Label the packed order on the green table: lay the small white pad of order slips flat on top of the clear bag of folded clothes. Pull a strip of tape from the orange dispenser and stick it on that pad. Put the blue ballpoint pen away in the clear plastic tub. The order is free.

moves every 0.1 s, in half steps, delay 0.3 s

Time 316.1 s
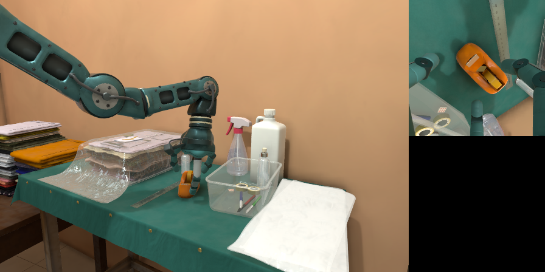C512 R490572450482590540489458590085t500437652i538522654m461523654e444513406

R500502500498500500500i494497500m505497500
R500504500492502497500i494497499m505497500
R498508502485502494500i494497499m505497500
R498512504481502493500i494497499m506497500
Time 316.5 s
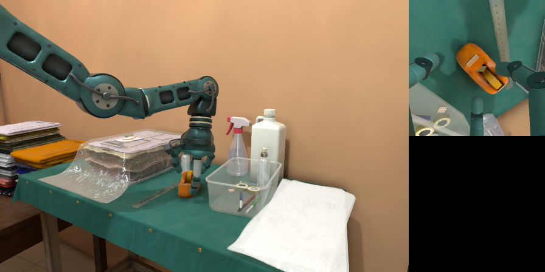C512 R490572450482590540489458590075t500437652i531518654m467519654e444513406

R499512504483500494500i495497499m506497499
R500508502487500494500i495497499m506497499
R500504500489500494500i495497499m506497499
R500502500m506497499
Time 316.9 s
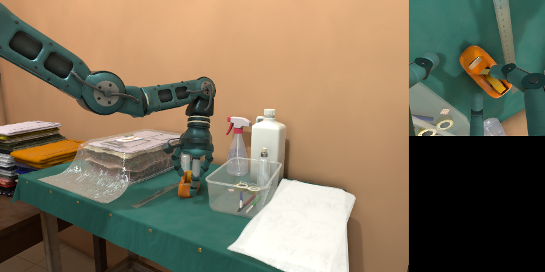C512 R490573450485594532489466593065t500437652i524514653m473515654e443511409

Ri497498500
hold
hold
R500510500
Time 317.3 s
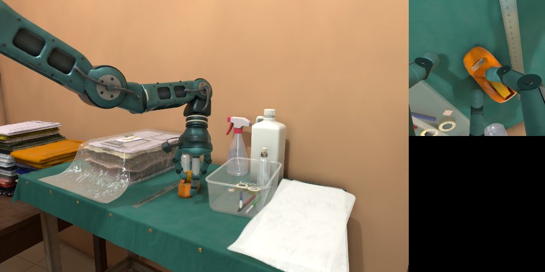C512 R490575450489596525488474596055t500437652i519511652m480511653e443509412

R500518500
R500520500
R500514500
R500510500
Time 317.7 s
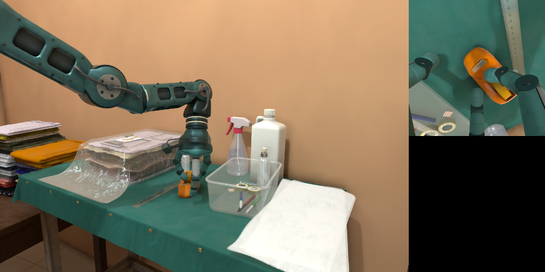C512 R490576450489596525488474596052t500437652i517510653m482510653e443509412

hold
R500502500
Rm501500500
hold
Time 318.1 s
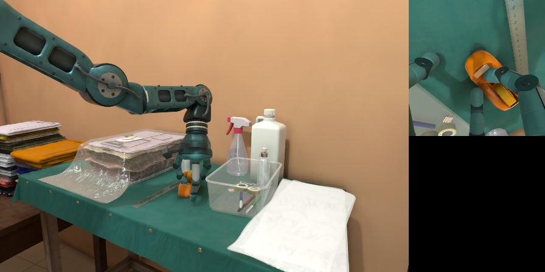C512 R490579450489596525488474596052t500437652i517510653m483510652e444508412

Ri501500499
Ri496498500m504498500
hold
Ri497498501
R498504500
R498504500m502499500
Ri499499500
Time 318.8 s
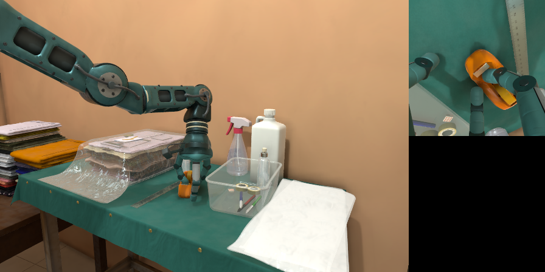C512 R490579450489596525488474596049t500437652i515509653m484509653e444508412

Rm501499500
Ri500499500
Ri500499500m500500501
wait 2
R496504498502510496500
R495502495505518493500
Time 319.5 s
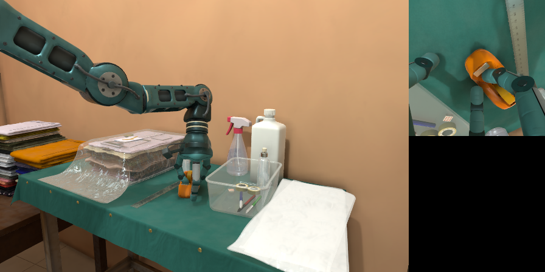C512 R490579450489596525488474596049t500437652i515508654m485509653e444507412

R497502496505514493500i499500500
hold
hold
R500500500i501501499m502499498
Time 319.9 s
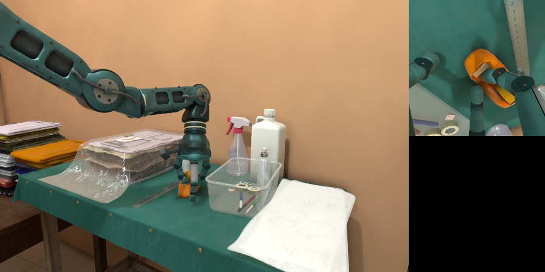C512 R490578450493596528493472596048t500437652i514508654m485509654e441512410

Ri495497499m507496497
Ri494496498
Rm505497499
Rm505497499
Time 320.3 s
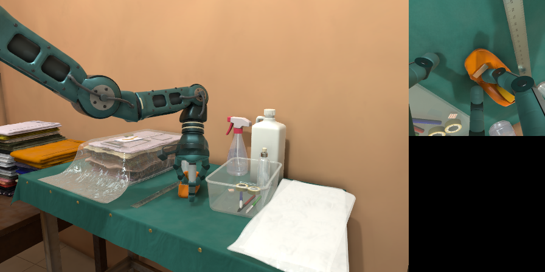C512 R490578450495596529495471596048t500437652i514508653m485509654e440514409

Rm505497498
hold
Rm504498498
Rm506497497
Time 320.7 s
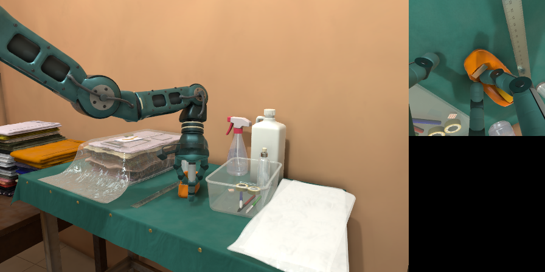C512 R490578450495596529494471596041t500437652i512507653m492505652e440514409

Rm506496497
Rm507496496
Rm507496496
Rm507496495
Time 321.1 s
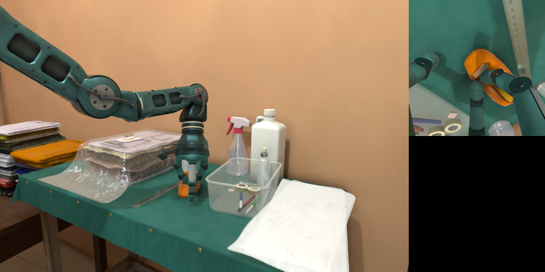C512 R490578450495596529494471596039t500437652i512507653m495503651e440514409

hold
R500500500
hold
R498498498
R500496500m496502503
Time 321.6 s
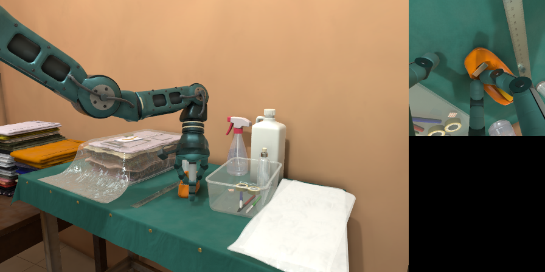C512 R490578450495596529494471596037t500437652i512507653m496502650e440514409

R500496500m496502503
hold
hold
Ri503502500m495503503
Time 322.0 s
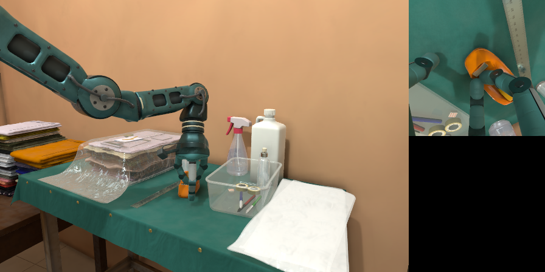C512 R490578450495596529494471596035t500437652i511506653m498501648e440514409

Rm496502500
Ri504502500m496502500
Ri503502500m496502500
Rm495503501
Rm495503501
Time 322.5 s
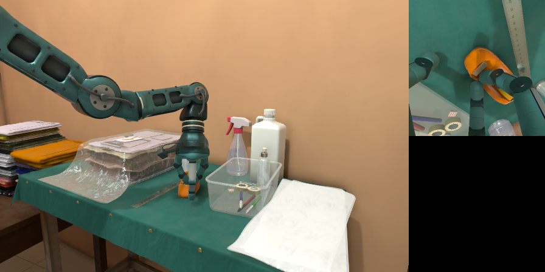C512 R490577450495596529494471596040t500437652i512507652m493504651e440514409

Rm495503501
Rm496502501
hold
hold
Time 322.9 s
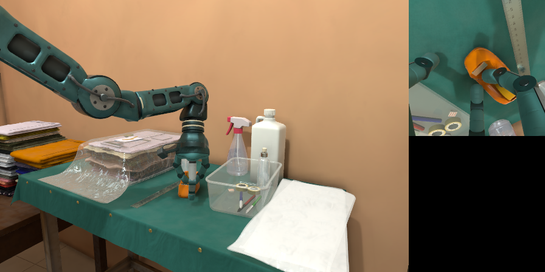C512 R490577450495596529494471596046t500437652i515509652m488507651e440514409

R497496506489476493500
R497492510477456487500
R497494510481464489500
R498502504
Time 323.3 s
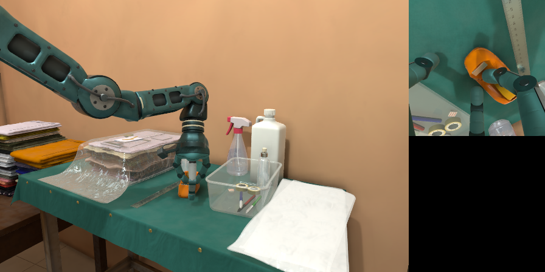C512 R490577450495596529494471596049t500437652i515509652m485509652e440514409

R500508500
R500508498500500500500
R500506498
R500504500
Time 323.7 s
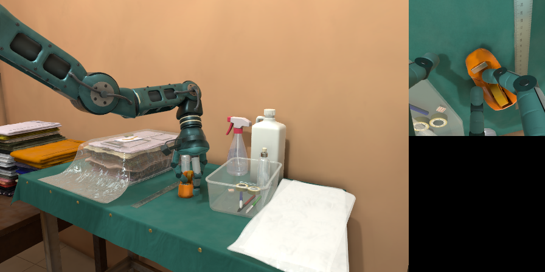C512 R490577451496598517473483595049t500437652i515509652m485509652e438512413

hold
Ri501501500
Ri502501501
hold
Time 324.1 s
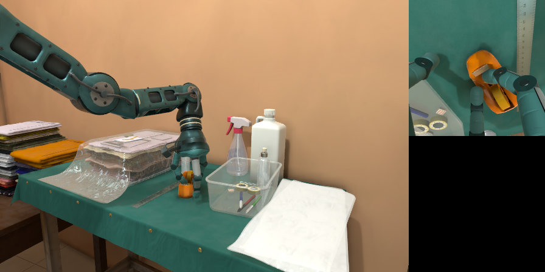C512 R490578451496598517473483595049t500437652i515509652m485509652e438512413

Ri503501502
R500502500
R500504500
hold
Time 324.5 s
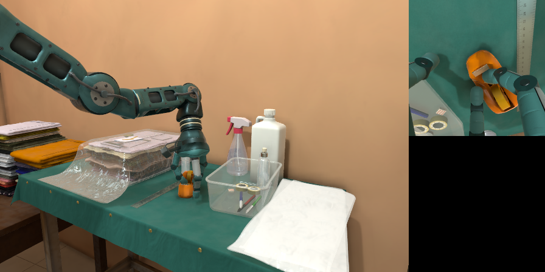C512 R490578451496598517473482595049t500437652i515509652m485509652e438512413

hold
R500506500497500508500
R502506502494498515500
R502506500494500517500
hold
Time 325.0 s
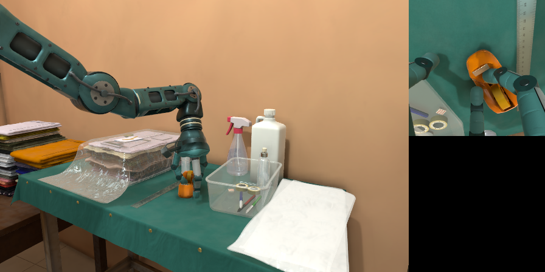C512 R490578451496598517473482595049t500437652i515509653m485509652e439512413

Ri502501500
R496502499500500500500m498501502
Ri501500499m497502502
Ri499499499
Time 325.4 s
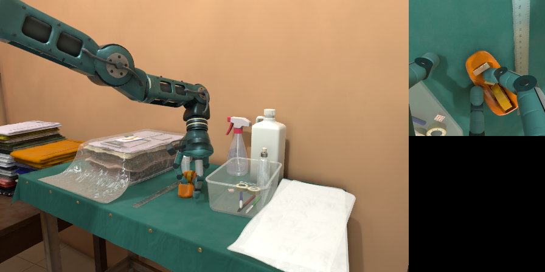C512 R490578451487598514474483595049t500437652i516509653m486508652e446498418

R498504500m497502502
Ri499499500
hold
Rm496502502
hold
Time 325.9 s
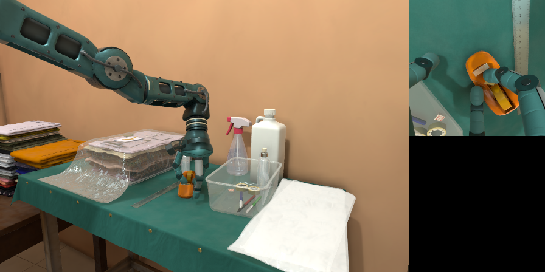C512 R490578451487598515474483595050t500437652i516509652m485509652e445499418

R498502500
Rm495503501
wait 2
R500502502m497502501
hold
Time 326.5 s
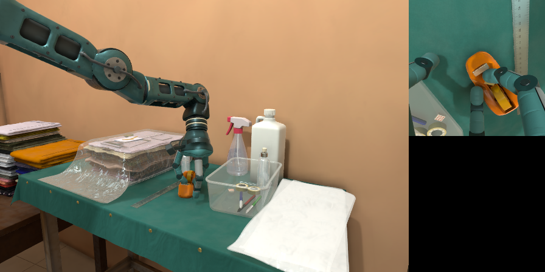C512 R490578451487598514474483595050t500437652i516509652m484509653e445500418

Rm499501502
Ri499500501m500500501
Ri495497499m500500501
Ri492495496m506497498
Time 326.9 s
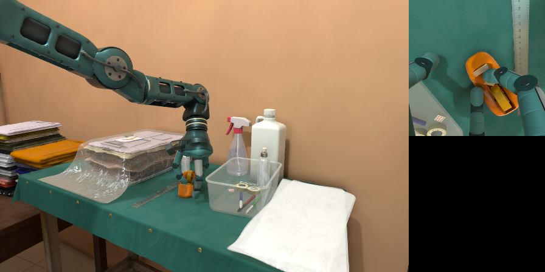C512 R490578451487598514474483595050t500437652i516509652m484509652e445499418

Ri492495496m508495496
Ri492496496
Ri493496496
Ri493496495
Ri493496495
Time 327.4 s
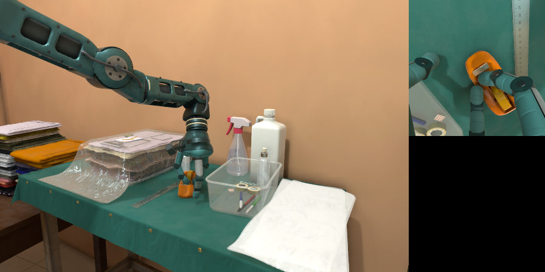C512 R490578451487598514474483595041t500437652i509505650m489507651e445499418

Ri493496495
Ri494497497
Ri495497498
hold
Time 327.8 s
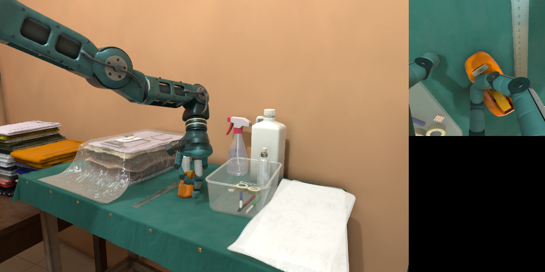C512 R490579451487598514474483595036t500437652i504502647m491505649e445499418

hold
R502492500506494497500
R500482500513490496500
R497478496517488496500
R499474496517488492500
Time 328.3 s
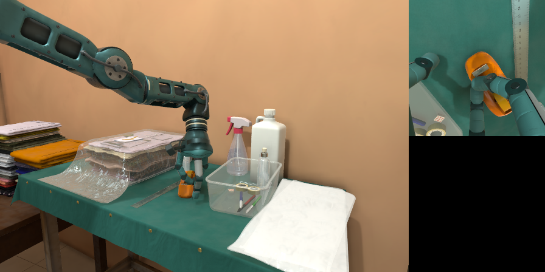C512 R490579451487598514474483595034t500437652i501501646m490506650e445499418

R499474496520486488500
R496476498518488488500
hold
hold
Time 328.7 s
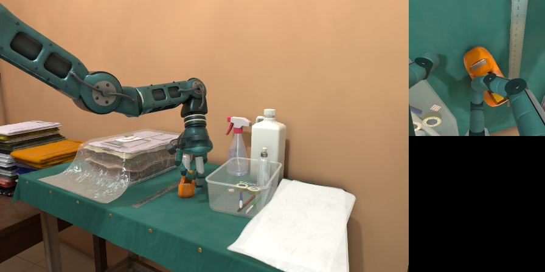C512 R490574451490597523466474591034t500437652i501501646m490506650e439513411

R502500502500500500500
hold
R500500500
Rt500511500i505503503m497502501
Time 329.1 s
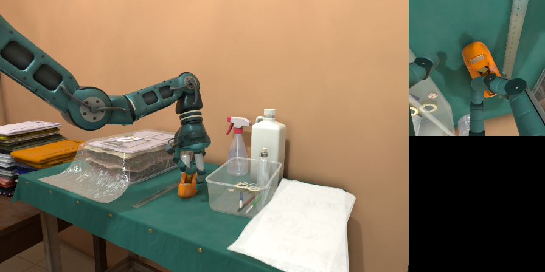C512 R490571451494595530460470586034t500437652i501501646m490506650e436520407

Rt500514501i508504505m496502500
Rt500508502m492505504
Rt500506502i507504503m492505503
Rt500507501i506503502m492505503
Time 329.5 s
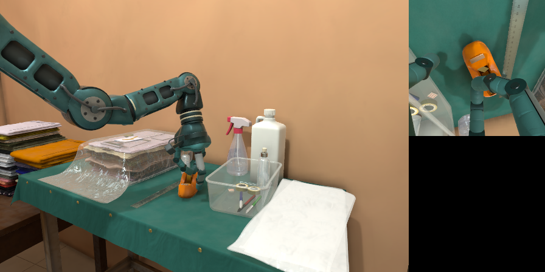C512 R490571451494595531460470586033t500439652i502501646m489506650e436520407

Rt500509501i506503502m492505503
Rt500509500i505503501m492505502
Rt500509500i503502501m491505502
Rt500509500m491505502
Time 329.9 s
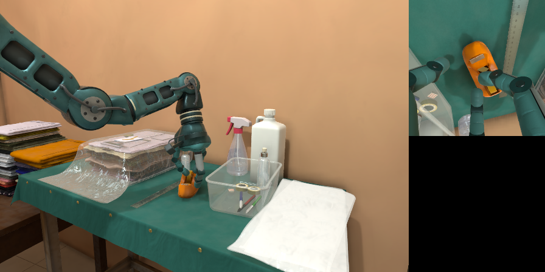C512 R490571451494595531460470586039t500452654i511506651m480511654e436520407

Rt500509500m491505502
Rt500509499m491505501
Rt500509499m491505501
Rt500509499m491505501
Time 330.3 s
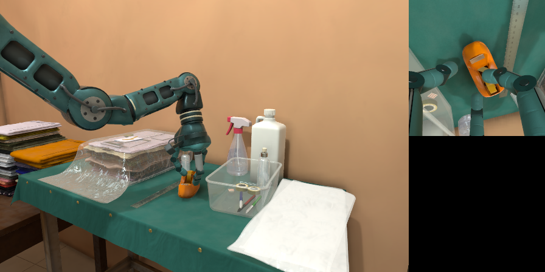C512 R490571451494595531460470586043t500463655i515509652m470517656e436520407

R500500500500498498500t500509499m491505500
R500498502499486496500t500507499m491505500
R497496506499472492500m491505499
R499492508499464490500m491505499
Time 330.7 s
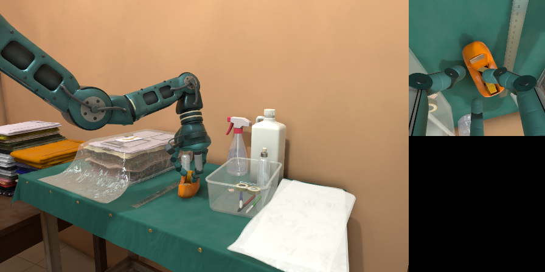C512 R490571451494595531460470586043t500475654i515509652m459524658e436520407

R497494508500462488500m491505499
R497496510500462488500m491505499
R497500510499462490500m491505498
R499500508499462490500m491505498
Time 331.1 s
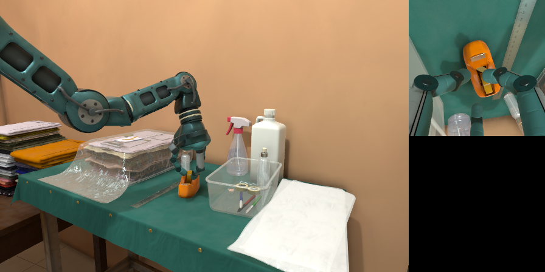C512 R490570452493595529445472579047t500482653i515509652m448530658e434521407

R497504508499460490500m491505497
R497508508499460490500m491505497
R497508506501462490500m493504497
R498508504501462490500m495503498
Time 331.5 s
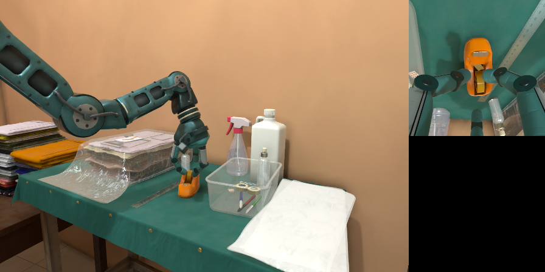C512 R489570453493596527424478561055t500482653i515509652m438536656e431524406

R499508504499464490500
R499510504499470492500
R500514502501480494500
R500516500
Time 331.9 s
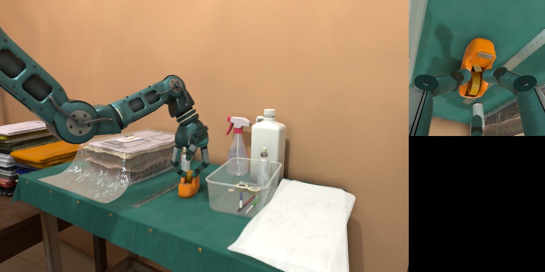C512 R489571455493597525409484537062t500482653i515509652m429541653e428527404

R500518500500496500500
R500516500
R500512500500500500500
hold
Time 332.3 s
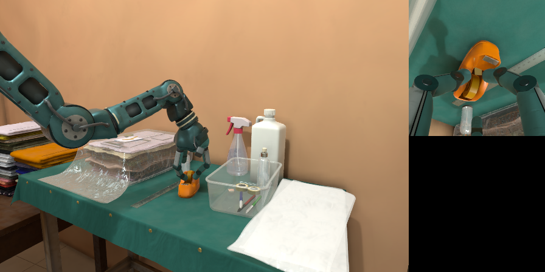C512 R489574455494597523403488523063t500482653i515509652m428542652e427529402

hold
R500500500
hold
hold
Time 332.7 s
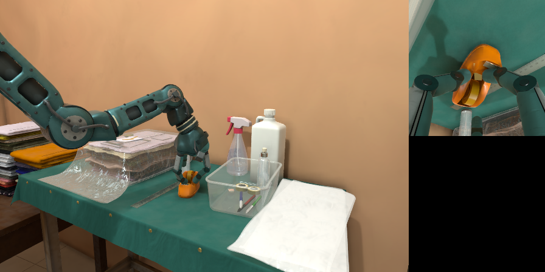C512 R489577455493597523403488522063t500482653i515509652m428542652e427529402

R500502498
R498504498
R498506498
R500506498i502501500
R500506498i504502501
Rt500500499i505503502
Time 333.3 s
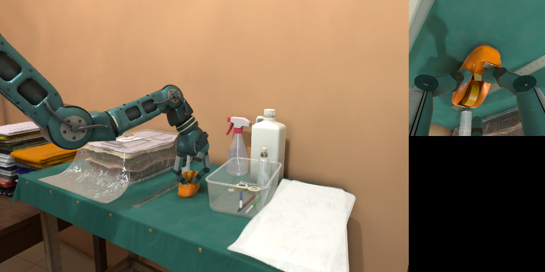C512 R488577455493597523403488522062t500482653i514508652m428542652e427529402

R500506500500500500500i506504503
Ri507504503
R498506498500502500500t500500501
R498502498496510501500i507504503
R498500500492520503500
R498500502489526505500i507504503
R500502502490528503500
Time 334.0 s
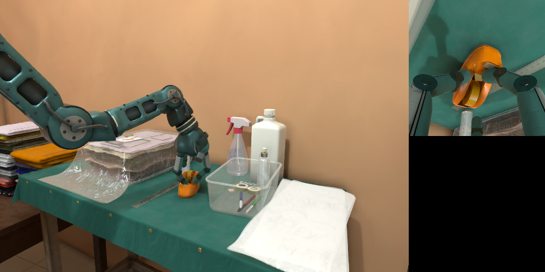C512 R489577455494597524403488523062t500482652i515508652m428542652e427529402

R500504502492520501500i503502501
R500506500i500500499
R500506500i496498498
R500506498i494496497
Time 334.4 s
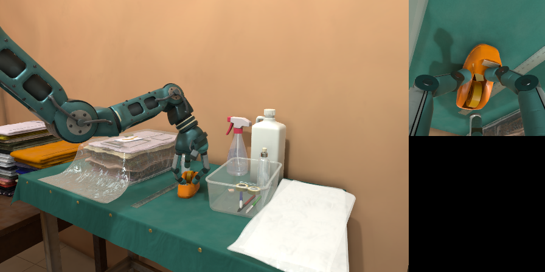C512 R489577455495598518409488539065t500482653i518511654m428542652e428526406

Rt500499500i494496498
Rt500498500i498499500
Rt500497500i501501501
Rt500496501i503502501
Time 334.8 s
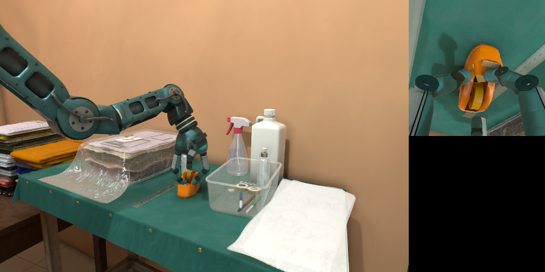C512 R489578455496599517410489543062t500483652i516509652m428542652e428525407

Rt500495502i502501501
R500500500
R500498500t500497502
R498498498498500502500t500498502
R494500497496498501500t500500502
Rt500501501
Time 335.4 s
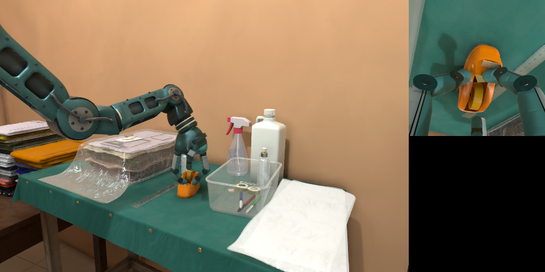C512 R489578455496599517410489543063t500482652i516509653m428542652e428525407

R496504498t500503500
Rt500504498
Rt500504496
Rt500501497
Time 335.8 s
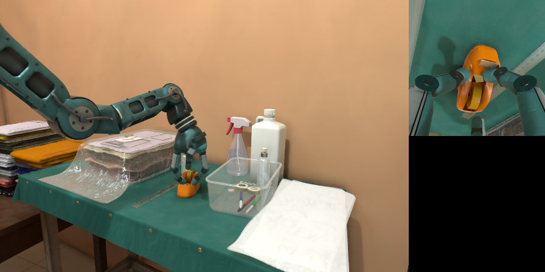C512 R488577455495599515410489542064t500481654i516509653m428542652e428525408

Rt500501497
Rt500505499i499499500
Rt500506500i498499500
Ri498499500
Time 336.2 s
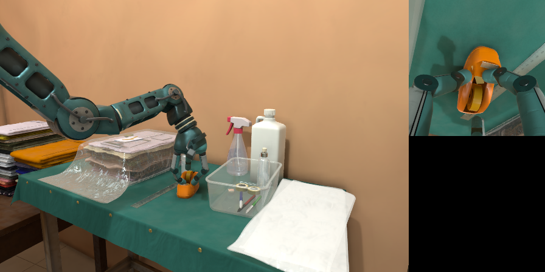C512 R488578455495599515410489542062t500483651i515509653m428542652e428525407

Rt500500502
R500500502i501500500
Rt500498502
Rt500496503
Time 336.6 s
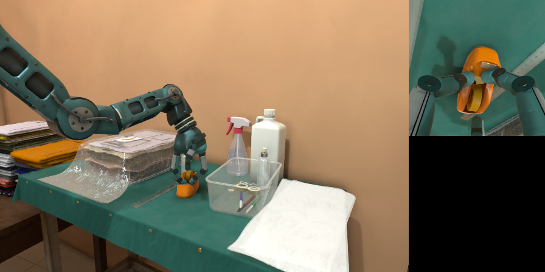C512 R488578454495599515410489542057t500488651i513508652m428542652e428525407

Rt500495503
Rt500493502
Rt500492502
Rt500493501
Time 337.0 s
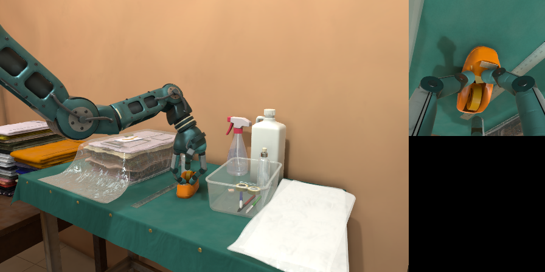C512 R488577454495599515410489542058t500488653i514508653m428542652e428525407

Rt500493501
hold
Rt500497501
Rt500500502
Rt500504501
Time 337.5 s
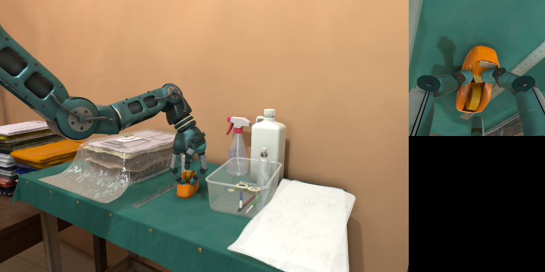C512 R487577455495599515410489542061t500484652i514508653m428542652e428525407

R500500500t500505501
R500498500t500506499
R502498500500508500500t500506498
R506498497498518498500t500502498
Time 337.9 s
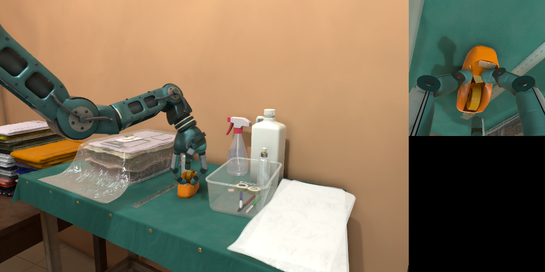C512 R488577455495599515410489542060t500484653i514508653m428542652e428525407

R506500497496524498500t500498499
R502502498498524500500t500496500
R500502500500518500500
R500504500t500498501
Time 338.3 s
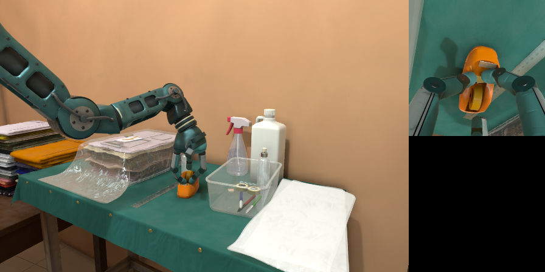C512 R488577454496599515412490547056t500491652i514508653m428542652e428525408

hold
R500502500
Rt500499500
hold
